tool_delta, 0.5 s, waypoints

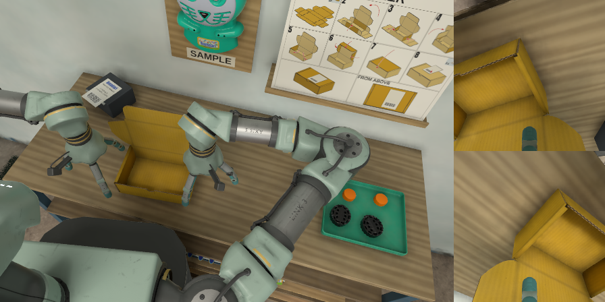R -30 737 389, 0 100 0, -100 0 6, 142, tips 0 -82 147, 70 41 147, -70 41 147. L -311 736 413, 0 100 0, -100 0 5, 142, tips 0 82 147, 70 -41 147, -71 -41 147. Base. Camera 884, 3 84 54, 100 -4 0

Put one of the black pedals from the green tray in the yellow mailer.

R499504500500500500500t500500500i500500500m500500500 L498504501500500500499t500500499i500500500m500500500 B499490513
